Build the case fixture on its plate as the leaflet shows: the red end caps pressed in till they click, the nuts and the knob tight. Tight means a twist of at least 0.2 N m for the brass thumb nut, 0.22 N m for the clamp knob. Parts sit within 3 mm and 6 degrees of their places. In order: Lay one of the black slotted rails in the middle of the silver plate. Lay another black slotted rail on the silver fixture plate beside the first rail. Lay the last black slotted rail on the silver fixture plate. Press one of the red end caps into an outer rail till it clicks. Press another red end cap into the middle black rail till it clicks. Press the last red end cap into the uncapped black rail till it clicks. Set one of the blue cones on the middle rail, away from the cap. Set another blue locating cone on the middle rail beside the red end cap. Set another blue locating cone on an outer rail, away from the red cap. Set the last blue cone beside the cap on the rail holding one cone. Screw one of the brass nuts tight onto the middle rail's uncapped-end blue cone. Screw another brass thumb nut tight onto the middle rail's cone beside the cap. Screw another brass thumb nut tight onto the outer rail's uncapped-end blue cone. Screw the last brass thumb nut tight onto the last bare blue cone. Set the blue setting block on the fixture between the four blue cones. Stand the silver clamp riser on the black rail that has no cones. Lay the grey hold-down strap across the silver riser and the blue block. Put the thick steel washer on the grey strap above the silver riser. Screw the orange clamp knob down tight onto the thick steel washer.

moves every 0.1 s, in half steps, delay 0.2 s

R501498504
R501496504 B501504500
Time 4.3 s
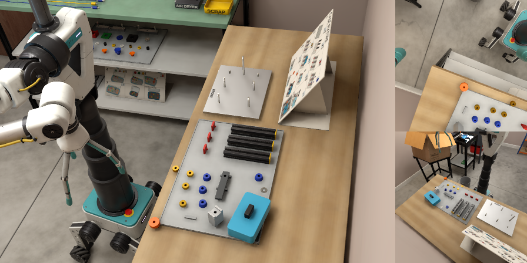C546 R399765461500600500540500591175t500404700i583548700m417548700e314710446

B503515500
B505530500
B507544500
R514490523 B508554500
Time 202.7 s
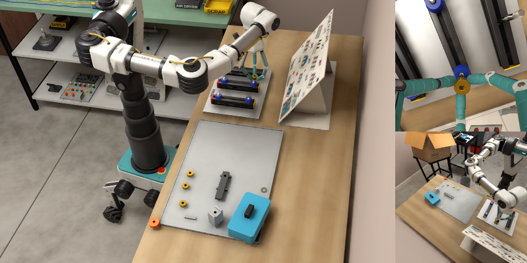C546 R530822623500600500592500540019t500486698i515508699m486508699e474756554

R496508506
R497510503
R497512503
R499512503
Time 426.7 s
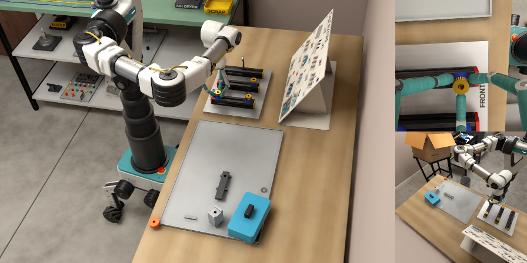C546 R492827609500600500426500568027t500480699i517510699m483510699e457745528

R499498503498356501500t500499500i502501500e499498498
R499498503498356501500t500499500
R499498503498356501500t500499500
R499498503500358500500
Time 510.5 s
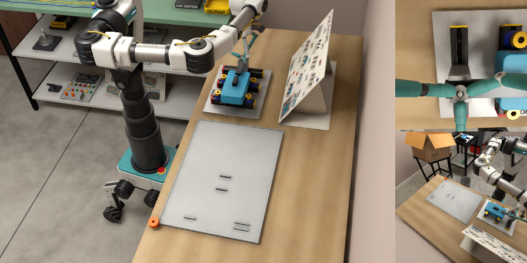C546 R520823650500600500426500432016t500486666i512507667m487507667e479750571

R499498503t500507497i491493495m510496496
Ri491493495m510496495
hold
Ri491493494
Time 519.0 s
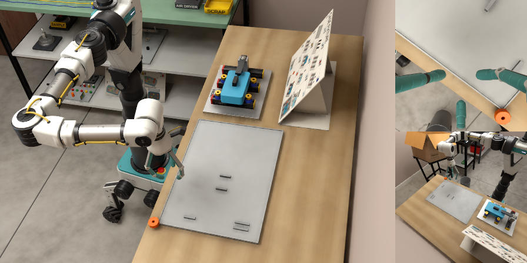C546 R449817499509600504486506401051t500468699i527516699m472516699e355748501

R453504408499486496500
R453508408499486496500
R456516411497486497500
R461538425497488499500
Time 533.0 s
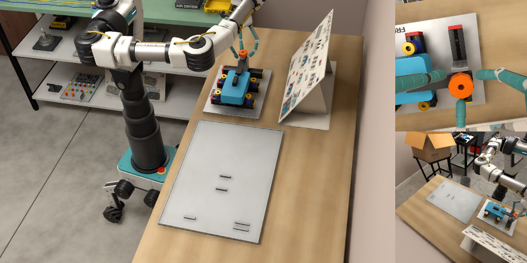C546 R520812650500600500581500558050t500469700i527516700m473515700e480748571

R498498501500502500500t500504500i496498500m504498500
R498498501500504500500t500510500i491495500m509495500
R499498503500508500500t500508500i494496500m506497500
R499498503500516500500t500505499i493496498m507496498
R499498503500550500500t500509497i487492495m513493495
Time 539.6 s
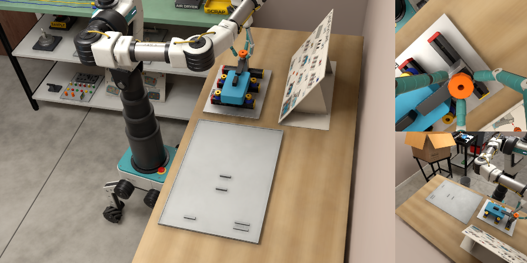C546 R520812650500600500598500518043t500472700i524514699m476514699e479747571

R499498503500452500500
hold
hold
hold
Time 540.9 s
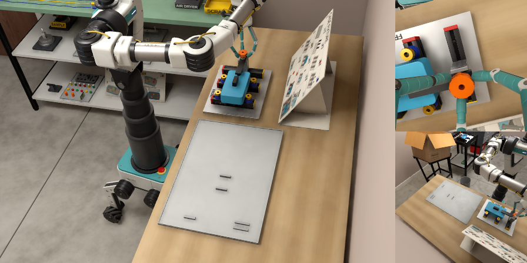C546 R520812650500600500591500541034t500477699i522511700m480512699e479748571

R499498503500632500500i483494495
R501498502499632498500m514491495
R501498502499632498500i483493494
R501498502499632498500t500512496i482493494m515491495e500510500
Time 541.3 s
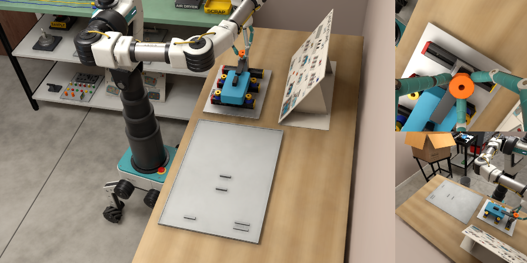C546 R520812650500600500593500464032t500478699i520511699m481512699e479748571

R499498503500632500500t500514496i480492494m517490494
R498498501500632500500t500516495i479491493m519489493
R498498501500632500500
R498498501500632500500i478490492
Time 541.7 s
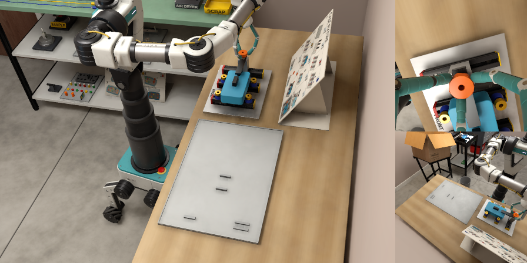C546 R520812650500600500539500408032t500478699i520511699m481511699e479749571

R498498501500632500500m519488493
R498498501500632500500
R498498501500632500500
R498498501500632500500
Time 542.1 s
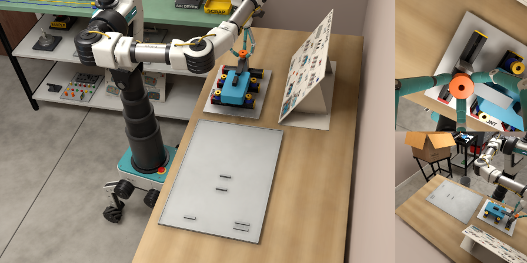C546 R520812650500600500461500408031t500479699i520511699m481511699e479750571

R498498501500632500500
R498498501498632501500e502510506
R496498501498632501500
R497498503500632500500
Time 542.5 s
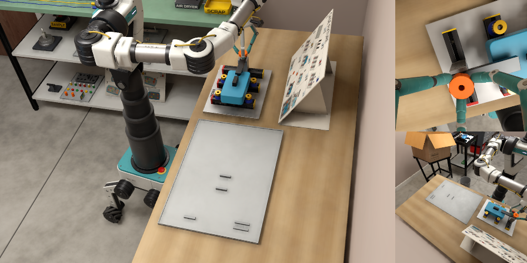C546 R520812650500600500407500464031t500479699i520511699m481511699e479750571

R496498501500632500500
R496498501500632500500
R497498503500632500500i478491493m520489493
R499498503500632500500
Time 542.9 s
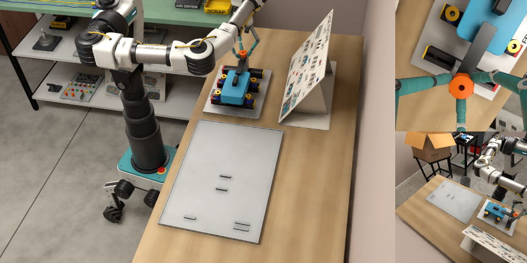C546 R520813650500600500410500543031t500479699i519511699m481511699e480752571

R499498503500632500500e499514504
R499498503500632500500
R497498503500624500500
R497498503500588500500
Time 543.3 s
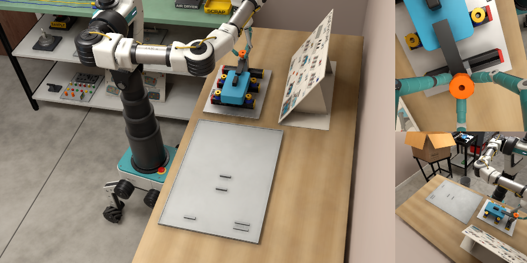C546 R520813650500600500468500595031t500479699i520511699m481512699e480753571

hold
hold
hold
hold
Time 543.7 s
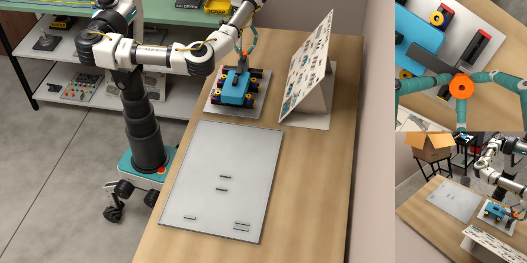C546 R520813650500600500525500597031t500479699i519511699m481512699e479754572

R499498504500498500500t500511497i483493495m516491495
R499498504500488500500t500504499i494498498m505497498
R499498504500448500500t500499500i501500500m499500500
R499498503500402500500t500499500i501501500m499501500
R499498503500372500500t500499500i502501500m499502500
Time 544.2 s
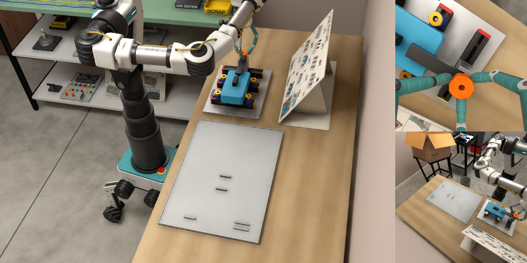C546 R520813650500600500524500597032t500478699i520512699m480511699e479754572

R499498503500360500500t500498500i502501500m499502500
R499500503499358498500t500498500i503501500m499502500
R499500503499358498500
R499500503500358500500t500498500m499501500
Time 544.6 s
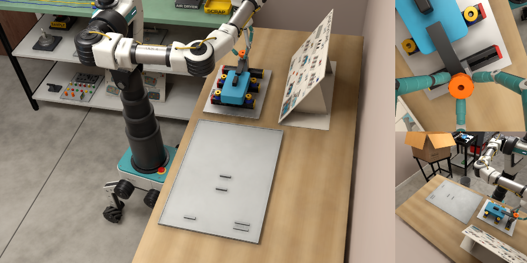C546 R520812650500600500458500591037t500476699i522513699m478513699e479753572

R499498503498358501500
R499498503498356501500t500498500m499500500
R499498503499356498500m499500500
R499498503500358500500e499502498
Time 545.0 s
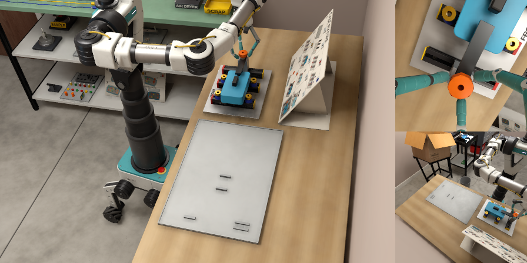C546 R520813650500600500404500527042t500473699i524514699m477514699e479751571

R499498503500358500500
R499498503500358500500
R499498503500356500500
R499498503500358500500
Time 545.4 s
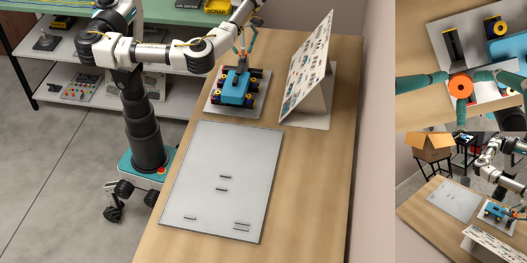C546 R520812650500600500417500444043t500472699i524514699m476514699e480750571

R499498503500358500500
R499500503500358500500
R499500503500356500500
R498498501500356500500
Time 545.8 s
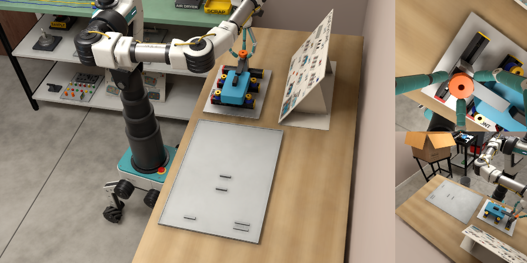C546 R520812650500600500490500401043t500472699i524514699m476514699e480749571

R501498502500358500500
R501498502500358500500
R499498503500358500500
R499498503500358500500
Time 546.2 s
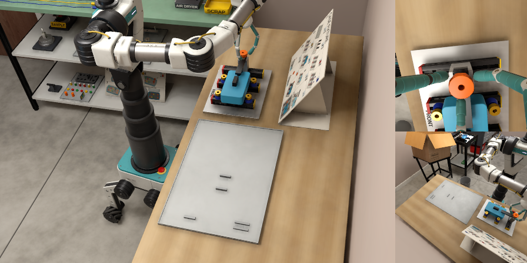C546 R520813650500600500570500428043t500472699i524514699m476514699e479748571

R499498503500358500500
R499498503500358500500e501506502
R498500501498364501500
R498500501498404501500
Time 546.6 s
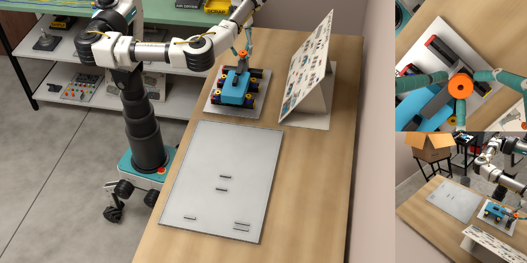C546 R520812650500600500600500507043t500472699i524514699m476514699e479748571

R499498503
hold
hold
hold
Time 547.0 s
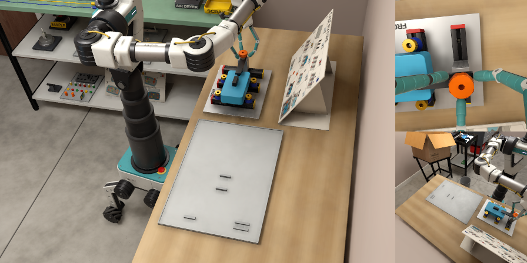C546 R520813650500600500577500564043t500472699i524514699m476514699e479748571

R499498503500502500500t500502500i498499500m502499500
R499498503500506500500t500508500i496498500m504498500
R499498503500508500500t500505500
R499500503500516500500t500504500i496498500m504498500
R499500503500550500500t500498500i501500500m504498500
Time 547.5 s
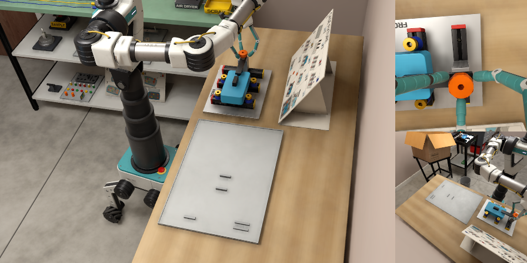C546 R520812650500600500577500564039t500475699i522513699m478513699e480748571

R499500503500590500500t500503499i497498499m503498499
R499498503499618498500t500510498i489494497m509493497
R497498503499628498500t500515496i482490494m516489494
R497498503499632498500t500512496i486492495m513491495
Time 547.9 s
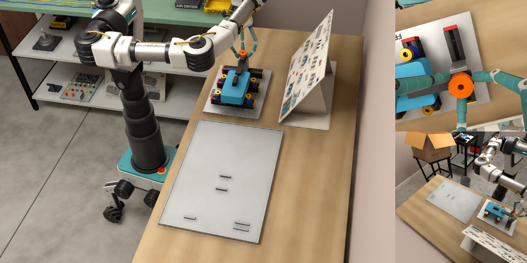C546 R520813650500600500591500541035t500475699i521512699m481513700e480748571

R499498503500632500500t500511497m514491495
R499498503500632500500
R499498503500632500500e499510498
R499498503500632500500
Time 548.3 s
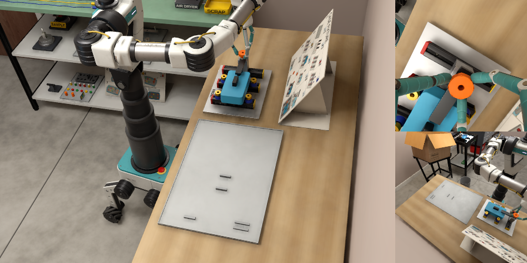C546 R520813650500600500593500464032t500478699i519511699m481512699e480748571

R499498503500632500500
R499498503499632498500
R499498503499632498500i486493496m513490495
R499498503499632498500
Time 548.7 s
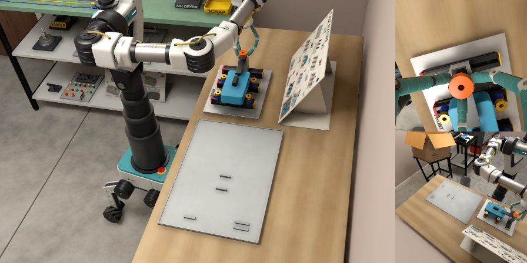C546 R520813650499600500539500408032t500478699i520511699m482513699e480749571

R499498503500632500500
R499498503500632500500e501508504
R499498503500632500500
R499498503500632500500
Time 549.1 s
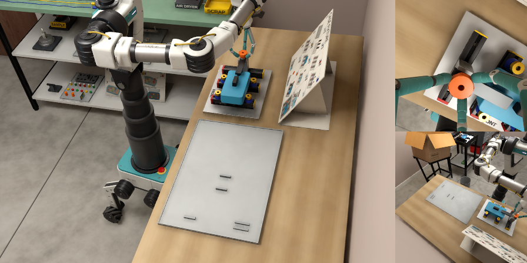C546 R520813650500600500461500408032t500478699i519511699m482512699e480749571

R499498503500632500500
R499498503500632500500
R499498503500632500500
R499498503500632500500e501510504
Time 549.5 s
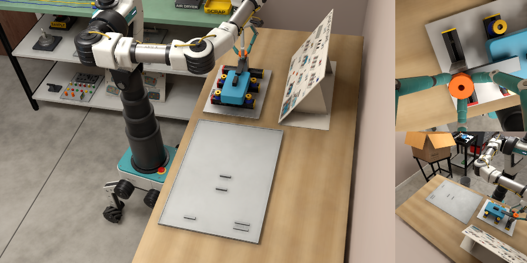C546 R520813650500600500407500464032t500478699i519512699m482512699e480751571

R499498503500632500500
R499498503500632500500
R499498503500632500500
R499498503500632500500
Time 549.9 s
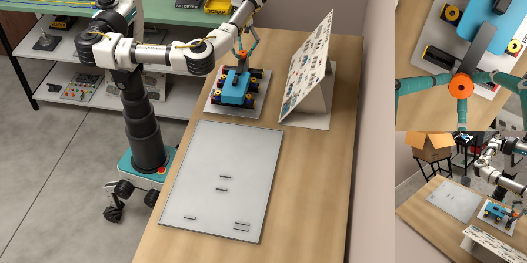C546 R520813650500600500410500543032t500478699i520511699m482512699e480752571

R499498503500632500500i485493495
R499498503500632500500e499516503
R499498503500626500500
R499498503500588500500
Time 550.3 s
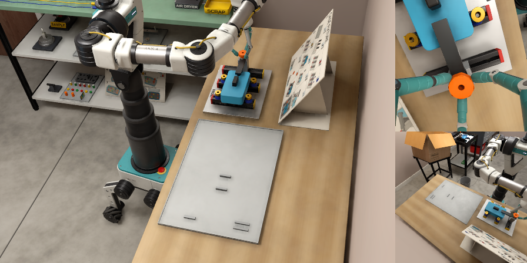C546 R520813650500600500468500595032t500478699i520511699m482512699e480753571

R499498503500546500500
hold
hold
hold
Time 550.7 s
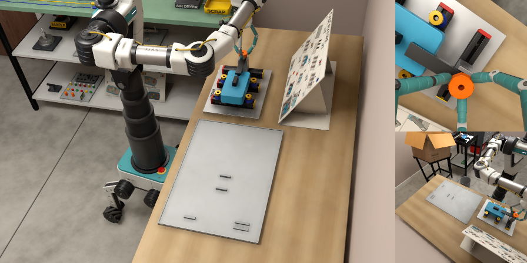C546 R520813650500600500525500597032t500478699i519512699m482512699e479755572

R499498503500496500500t500508498i489495497m510493497
R499498503500486500500t500503499i496498499m503498499
R499498503500446500500t500499500i501500500m499500500
R499498503498402501500t500499500i501500500m499501500
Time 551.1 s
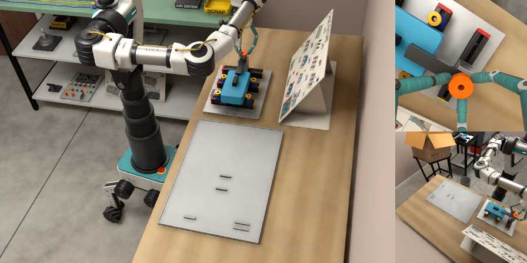C546 R520813650500600500525500597032t500478699i519512699m481512699e479755572

R499498503498372501500t500498500i502500500m499501500
R499498503500360500500t500498500i502501500m499502500
R499498503500358500500t500497500i503501500m499502500
R499498503500358500500t500498500i502501500m498501500
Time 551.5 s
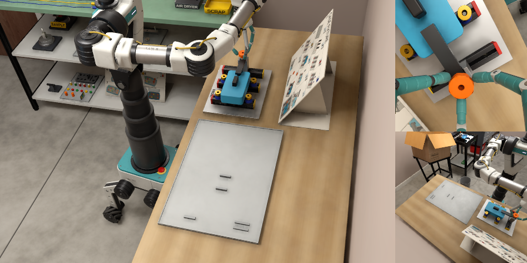C546 R520813650500600500468500595037t500475699i521513699m479513699e480753572

R499498503500358500500m498500500
R499498503500358500500t500499500i501500500m498500500
R498498501500356500500
R498498501500356500500
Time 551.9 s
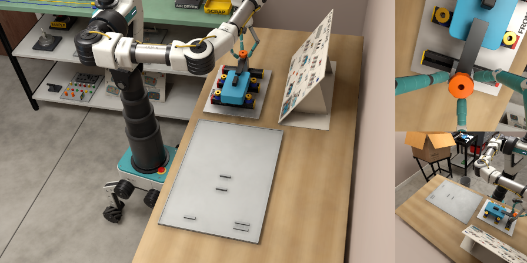C546 R520813650500600500407500537041t500473699i523514699m477514699e480752572

R499498503500356500500
R499498503500358500500
R499498503500358500500e500502500
R499498503500358500500
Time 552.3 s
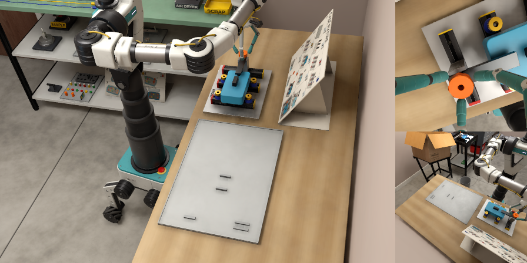C546 R520813650500600500412500452043t500472699i524514699m476514699e480750571

R499500503500358500500
R499498503500358500500
R499498503500356500500
R499498503500356500500
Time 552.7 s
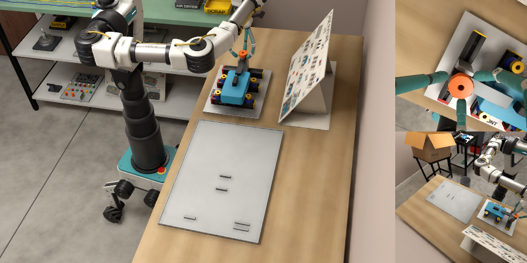C546 R520813650500600500479500402043t500472699i524514699m476514699e480750572

R499498503500356500500
R499498503500358500500
R499498503500358500500
R498498501500358500500
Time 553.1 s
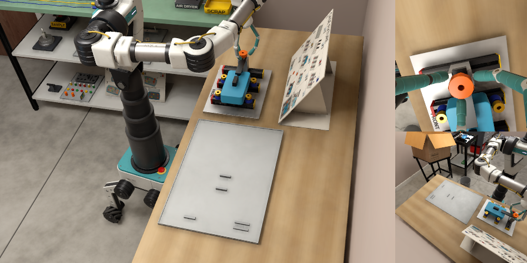C546 R520813650500600500562500421043t500472699i524514699m476514699e480749571

R498498501500358500500
R499498503500356500500
R499498503500356500500
R499498503498364501500
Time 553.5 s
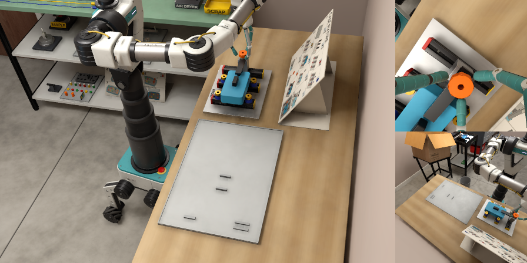C546 R520813650500600500600500496043t500472699i524514699m476514699e479748571

R499498503498406501500
hold
R499500503500486500500
hold
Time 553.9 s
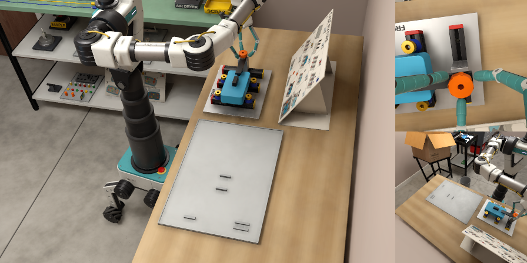C546 R520812650500600500578500563043t500472699i524514699m476514699e479747571

hold
R498498501500502500500t500502500i498499500m502498500
R499498503500506500500t500507500i496498500m504497500e500510500
R499498503500508500500t500505500
